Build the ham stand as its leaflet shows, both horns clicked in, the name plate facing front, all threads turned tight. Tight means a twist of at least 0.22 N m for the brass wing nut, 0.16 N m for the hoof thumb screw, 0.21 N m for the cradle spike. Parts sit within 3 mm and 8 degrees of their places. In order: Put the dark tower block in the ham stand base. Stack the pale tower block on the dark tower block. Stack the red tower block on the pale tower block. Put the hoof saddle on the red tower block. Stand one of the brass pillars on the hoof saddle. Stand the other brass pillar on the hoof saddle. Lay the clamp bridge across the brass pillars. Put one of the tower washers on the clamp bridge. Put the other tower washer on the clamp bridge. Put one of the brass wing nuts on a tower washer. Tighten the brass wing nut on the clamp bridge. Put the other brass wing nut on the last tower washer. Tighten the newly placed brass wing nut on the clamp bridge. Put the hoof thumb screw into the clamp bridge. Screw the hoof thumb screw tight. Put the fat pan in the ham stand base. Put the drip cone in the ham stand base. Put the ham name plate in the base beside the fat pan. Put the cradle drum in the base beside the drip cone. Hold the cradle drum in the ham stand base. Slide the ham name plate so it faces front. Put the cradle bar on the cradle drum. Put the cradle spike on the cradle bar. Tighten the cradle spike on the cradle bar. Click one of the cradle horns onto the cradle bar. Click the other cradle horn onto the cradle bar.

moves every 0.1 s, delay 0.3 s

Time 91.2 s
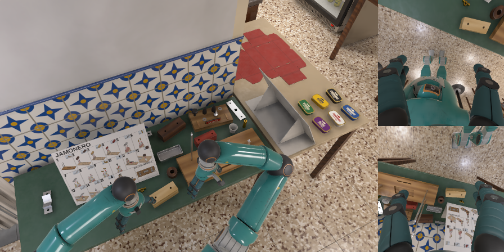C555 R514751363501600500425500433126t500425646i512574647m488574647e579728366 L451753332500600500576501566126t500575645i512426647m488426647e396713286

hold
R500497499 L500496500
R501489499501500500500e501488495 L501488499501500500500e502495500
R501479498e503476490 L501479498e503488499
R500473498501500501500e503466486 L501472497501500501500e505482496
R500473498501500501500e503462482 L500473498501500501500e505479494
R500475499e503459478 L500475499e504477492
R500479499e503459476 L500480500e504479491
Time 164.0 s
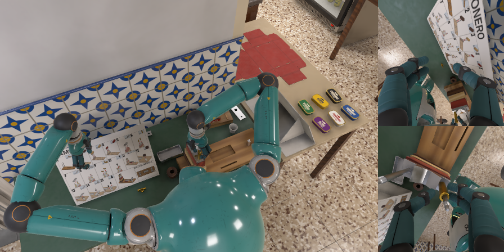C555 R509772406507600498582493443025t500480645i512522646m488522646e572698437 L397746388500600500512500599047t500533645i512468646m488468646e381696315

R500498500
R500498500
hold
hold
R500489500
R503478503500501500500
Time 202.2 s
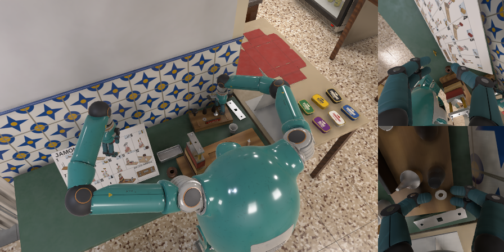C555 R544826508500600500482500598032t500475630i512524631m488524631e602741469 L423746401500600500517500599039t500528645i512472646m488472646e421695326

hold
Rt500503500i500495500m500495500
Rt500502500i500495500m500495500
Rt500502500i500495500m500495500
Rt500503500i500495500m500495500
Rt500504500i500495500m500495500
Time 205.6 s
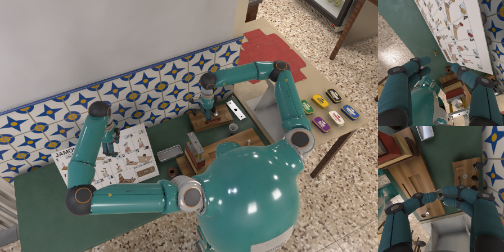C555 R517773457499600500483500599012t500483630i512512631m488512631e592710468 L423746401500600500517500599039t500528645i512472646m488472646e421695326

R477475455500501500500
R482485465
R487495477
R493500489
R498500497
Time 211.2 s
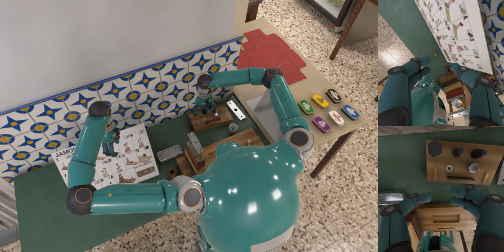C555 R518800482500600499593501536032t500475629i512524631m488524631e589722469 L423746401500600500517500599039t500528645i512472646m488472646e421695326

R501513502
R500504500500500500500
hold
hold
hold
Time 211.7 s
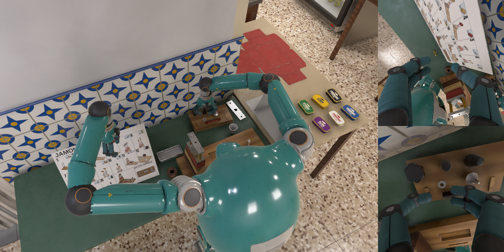C555 R520812489500600500598500518032t500475629i512524631m488524631e588731469 L423746401500600500517500599039t500528645i512472646m488472646e421695326

R500508501
R500517501
R500525501
R499526501
R500524500
R500517500
R500509501
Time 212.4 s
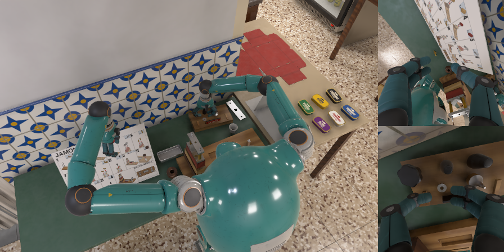C555 R520820490500600500598500519032t500475629i512524631m488524631e587736469 L423746401500600500517500599039t500528645i512472646m488472646e421695326

R500503500
hold
Rt500505500i500496500m500496500
Rt500506500i500495500m500495500
hold
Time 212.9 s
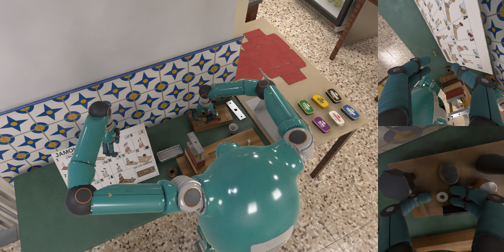C555 R520826490500600500598500519032t500475629i512524630m488524630e586739468 L424746401500600500517500599039t500528645i512472646m488472646e421695326

Ri500495500m500496500
Rt500502500i500496500m500496500
Ri500496500m500496500
Rt500502500i500496500m500496500
Rt500503501i500496501m500496501
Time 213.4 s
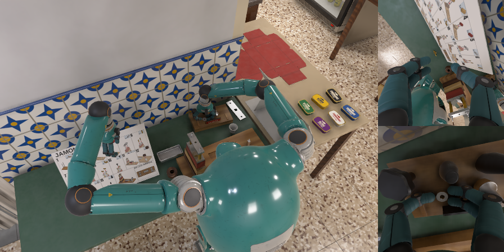C555 R520826490500600500598500519021t500481629i512518630m488519630e586739468 L423746401500600500517500599039t500528645i512472646m488472646e421695326

Ri500496501m500496501
Rt500504500i500496500m500496500
Rt500499500i500495500m500501500
Ri500495500
Rt500501499i500499499m500498499
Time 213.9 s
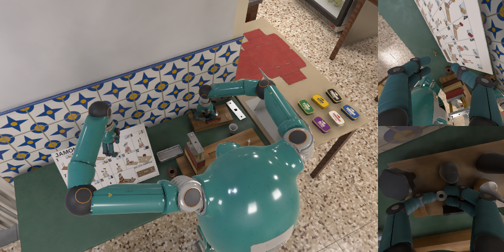C555 R520826490500600500598500519014t500483630i512513631m488515631e586739468 L423746401500600500517500599039t500528645i512472646m488472646e421695326

Rt500505498i500499499m500496499
Rt500508497i500498498m500494498
Rt500508496i500496497m500493497
Ri500495497m500492497
hold
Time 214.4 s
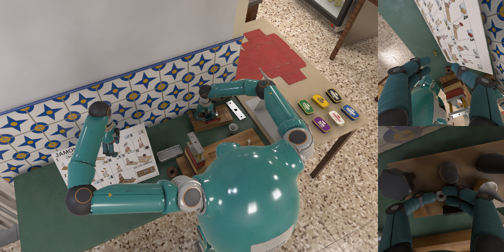C555 R520826490500600500598500519012t500484629i512510630m488515631e586739468 L423746401500600500517500599039t500528645i512472646m488472646e421695326

hold
R500496500
R500490499
R499480498
R499471494t500506497i500496498m500493496e504478502
R497460486t500505498i500497498m500494497
R496451480
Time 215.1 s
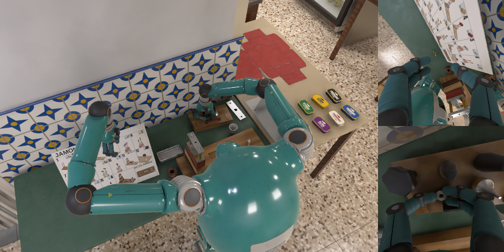C555 R520823489500600500598500519011t500484629i512510630m488515632e586738468 L423746401500600500517500599039t500528645i512472646m488472646e421695326

R496448477
R495446476499501500500t500506497i500496498m500493496
R495444475
R495444475t500507496m500492496
R496445476
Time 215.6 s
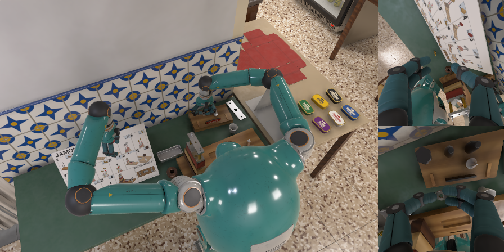C555 R518799481500600500598500518011t500484630i512510630m488515631e590723469 L423746401500600500517500599039t500528645i512472646m488472646e421695326

R496446476499501499500
R496448477
R496453479
R497465484
R497475489e497484494
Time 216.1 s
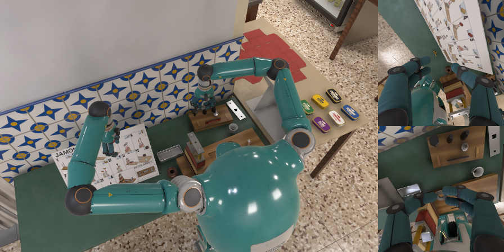C555 R516769468500600500599500517011t500484630i512510630m488515631e591707467 L423746401500600500517500599039t500528645i512472646m488472646e421695326

R498488494 L500500500
R499496498
R500500500
hold
B499501500
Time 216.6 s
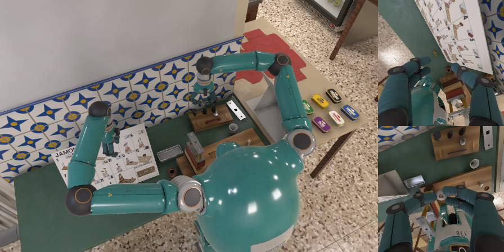C555 R515755461500600500599500517011t500484630i512510630m488515631e590697464 L423746401500600500517500599039t500528645i512472646m488472646e421695326

B491504500
B477509500
B463515500
B455518499
B454518499
B462515500
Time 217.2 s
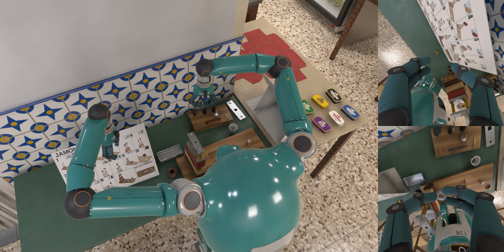C555 R515756453500600499599500517011t500484630i512510630m488515631e590697454 L424746393500600499517501599039t500528645i512472646m488472646e421695317

B475510500
hold
hold
hold
hold
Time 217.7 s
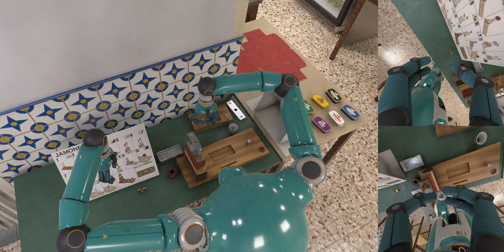C555 R516755433500600500599500516011t500484630i512510630m488515631e590697436 L424746372500600501517500599039t500528645i512472646m488472646e421695299

hold
hold
hold
hold
hold
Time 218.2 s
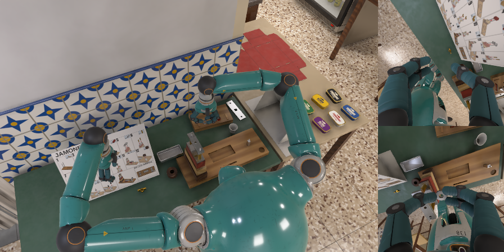C555 R516755434500600500599500516011t500484630i512510630m488515631e591697437 L424746374500600500517500599039t500528645i512472646m488472646e421695299

hold
R498499489
R495499478m500492495
R492498465
R490497457
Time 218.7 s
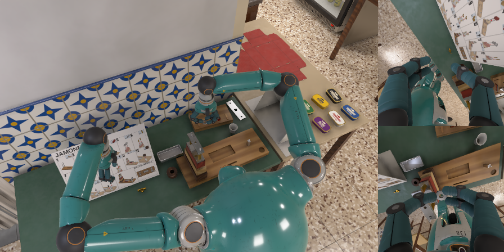C555 R516755434500600500599500516011t500484630i512510630m488515631e591697437 L424746374500600500517500599039t500528645i512472646m488472646e421695299

R490498453500499500500
R491500456
R493504466
R495506479
R498505490
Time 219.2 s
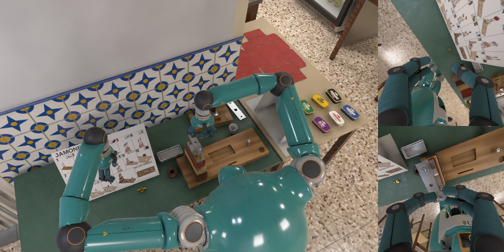C555 R511754413500600500598500517011t500484630i512510630m488515631e585694434 L424746374500600500517500599039t500528645i512472646m488472646e421695299

hold
hold
hold
hold
R500505501
R500509501
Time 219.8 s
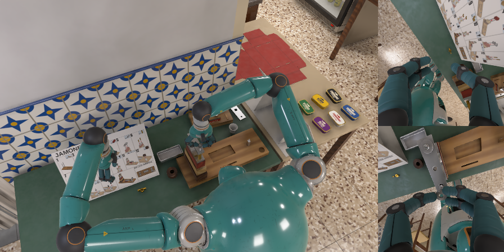C555 R510756405500600500598500517011t500484630i512510630m488515631e580693432 L424746374500600500517500599039t500528645i512472646m488472646e421695299

R500510500
R500509500
R500508500
R500508500
R500508500i500497499
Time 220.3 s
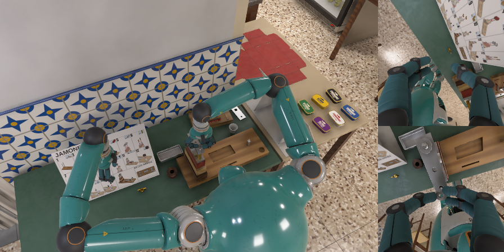C555 R510760406500600500598500517011t500484630i512510630m488515631e579695433 L424746374500600500517500599039t500528645i512472646m488472646e421695299

R500507500
R500506500
R500506500
R500504500
hold
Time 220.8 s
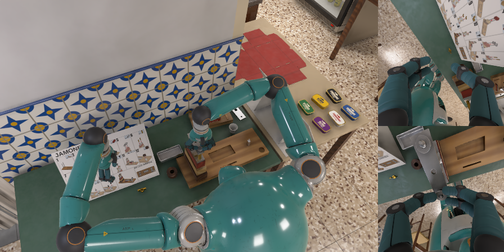C555 R510763406500600500599500517011t500484630i512510630m488515631e579697434 L424746374500600500517500599039t500528645i512472646m488472646e421695299

hold
R500503500t500509494i500496498m500490494
R500506500t500509495i500495498m500491495
Rt500503498i500498499m500497498
Rt500499500i500501500m500501500
R500502500t500497501i500502500m500502500
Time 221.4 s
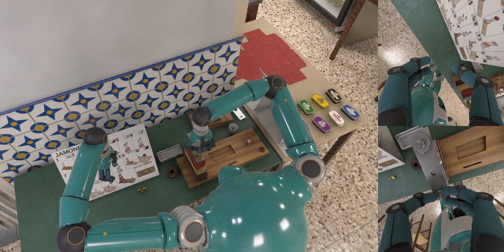C555 R510765406500600500598500517011t500484630i512510631m488515631e579698434 L424746374500600500517500599039t500528645i512472646m488472646e421695299

Rt500496501i500504500m500504500
Rt500495501i500505500m500505501
Rt500491501i500512500m500509500
Rt500491501i500511500m500509500
Rt500492501i500507500m500508500
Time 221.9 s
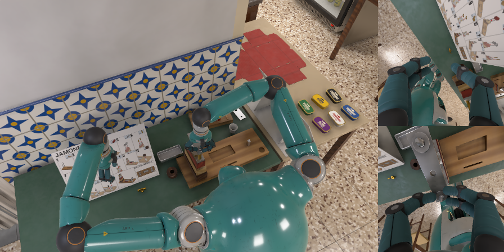C555 R510766406500600500598500517014t500483630i512512630m488516631e579698434 L424746374500600500517500599039t500528645i512472646m488472646e421695299

Rt500496500i500502500m500505500
Rt500502499
R500499500t500504499m500498500
R500498500m500496500
R500498500
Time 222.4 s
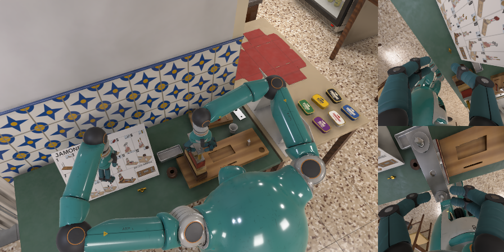C555 R510766406500600500598500517034t500473630i512523631m488525630e579699434 L424746374500600500517500599039t500528645i512472646m488472646e421695299

hold
hold
R501488501e504491497 L502508502500506500500t500497500i500503500m500503500
R506477503500501501500e510485497 L504517503500514500500t500495499i500504499m500504499
R521475512500505501500 L506525504500522500500t500498500i500502500m500503500
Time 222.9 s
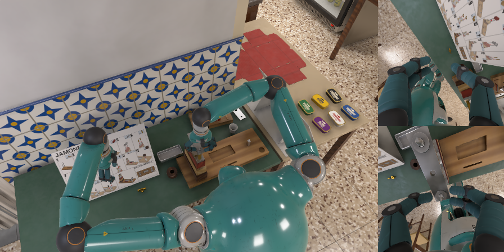C555 R510766406500600500598500517029t500477629i512523631m488523630e579698434 L424746374500600500517500599039t500528645i512472646m488472646e421695299

R537481522499510500500 L507530505500528500500t500494499i500505499m500505499
R548485530500514500500 L508528507500532500500t500486496i500511497m500511497
R552491531500517499500 L508528507500534500500t500498500i500501500m500501500
R551494531500518499500 L508528506500535500500t500505502i500497502m500497502
R549494530500518499500e554499493 L507527505501535500500m500494502e499499509
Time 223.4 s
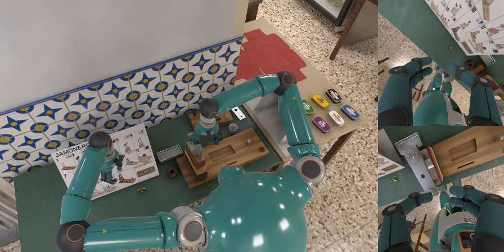C555 R518756411499600500600501510029t500477629i512523631m488522630e590693435 L426756376500600500545500589032t500525644i512475646m488476646e421697301

R547494528500518499500e551499489 L506526504501535500500i500497501e500498509
R547493528500518500500e548501487 L506525504500535500500
R546494528499518500500e545504486 L506525504500535500500
R547494529499518499500e543505484 L506525505500535500500
R549492530500518499500 L506523505500535500500
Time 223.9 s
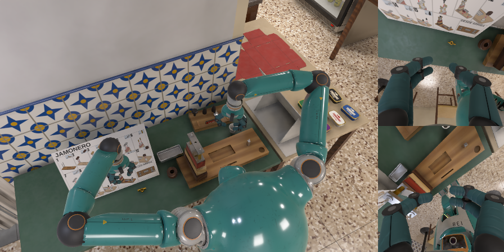C555 R545752427499600500597501477029t500477629i512523631m488522630e620693433 L430771379500600500590500544032t500525645i512476647m488476646e420696306

R550494531500517499500 L507525504500535500500
R549494530501516500500 L506525505500535500500
R546494528501514500500 L506525506500535500500
R535495521500509499500 L506526505500535500500e499504517
R524496515500506499500 L506527505500535499500e500504519
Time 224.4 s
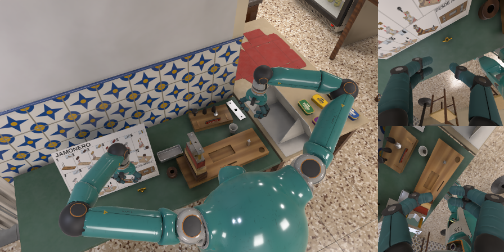C555 R570749443499600499585500447029t500477629i512523631m488522630e643696424 L434784381500600500598500481032t500525646i512476646m488476646e419698313

R512498508 L506529505500535499500
L507530505501534500500
R500501500 L507533505500533500500
L506532505500529500500
L504528503500518500500e501509519
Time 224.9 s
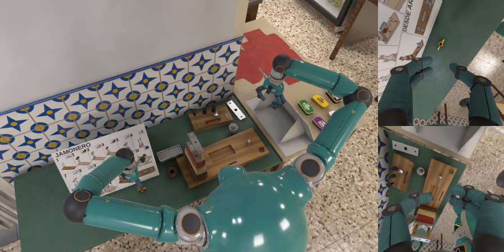C555 R587746454499600500575500434029t500477629i512523631m488522630e652698418 L438800384500600500561499421032t500525646i512476646m488476646e418702325

L502522501501508500500
L501512501
hold
hold
hold
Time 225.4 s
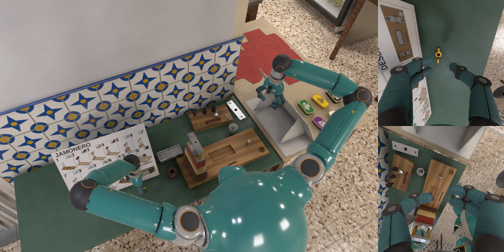C555 R587747454500600500575500434029t500477629i512523631m488522630e652698418 L440814386500600500529500404032t500525646i512476646m488476646e418707334

hold
L501508501
L502516503
L502523504
L501525503
L501523501
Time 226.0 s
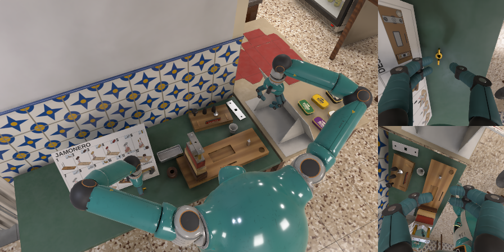C555 R587746454500600500575500434029t500477629i512523631m488522630e652698418 L440816386500600500530500404032t500525646i512476646m488476646e418708335

L500517500
L500509500
hold
Lt500492500i500508500m500508500
Lt500488500i500511500m500511500
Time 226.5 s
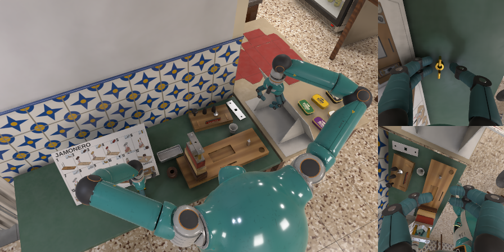C555 R587746454500600500575500434029t500477629i512523631m488522630e652698418 L441828388500600500530500405033t500526645i512476646m488476646e418715341

Li500511500m500511500
Li500503500m500503500
Lt500490497i500507498m500507498
Lt500481492i500514495m500514495
Lt500475487i500519492m500520492
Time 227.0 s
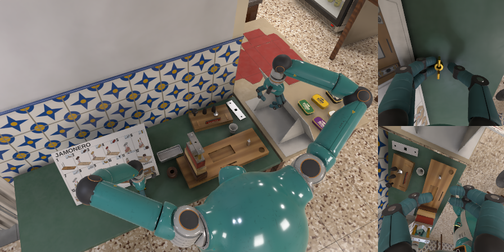C555 R587747454500600500575500434029t500477629i512523631m488522630e652698418 L441828387500600499530499404019t500520646i512484646m488484647e418715341

Lt500479489
L499503499t500479490
hold
hold
L501492499
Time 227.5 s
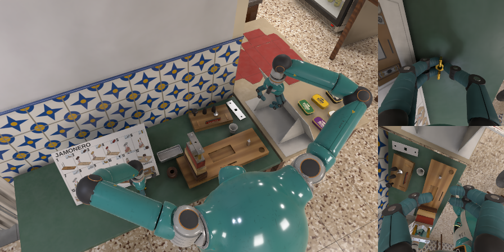C555 R587746454500600500575500434029t500477629i512523631m488522630e652698418 L441828388500600500530500404006t500513643i512491645m488489645e418715342

L504479500499498500500
L516467505500489500500m500519492
L527461508500478500500t500486494i500510496m500515494
L534459509500471500500t500488494i500509496m500514494
L534461509500467500500t500486493m500515493
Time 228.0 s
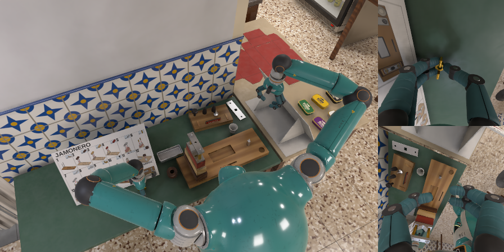C555 R587746454500600500575500434029t500477629i512523631m488522630e652698418 L442822388500600500532500405005t500512644i512491645m488488646e418711339

L533465509500465500500t500483492i500511495m500516492
L531466509500465500500t500481490i500513494m500518491
L529468508500465500500t500480490i500514494m500519491e512480512
L528469507500465500500i500515494e514479512
L528469507500465500500e514480511
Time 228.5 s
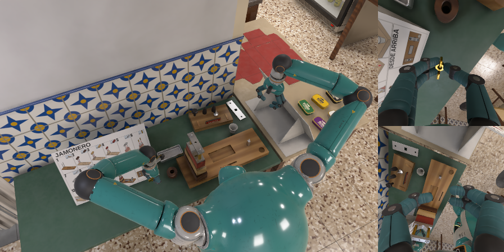C555 R587746454500600500575500434029t500477629i512523631m488522630e652698418 L458804392499600500574501433006t500512644i512491645m488488646e422703342

L528469508500465500500e515481511
L527472507499465499500e516482512
L527470508500465499500
L527470507500465500500
L528468507500465500500
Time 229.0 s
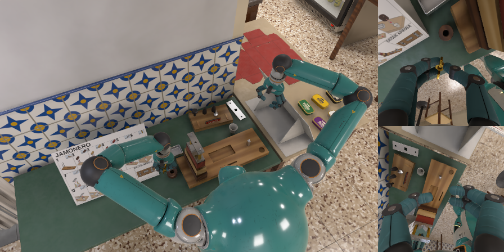C555 R587746454500600500575500434029t500477629i512523631m488522630e652698418 L474785396499600500600501497005t500512644i512491645m488488646e430690349

L528469507499466500500e523477509
L530468508499465500500e525475508
L532465509499465500500e526476507
L533464509500466500500e528477506
L535463510500469500500e530477505
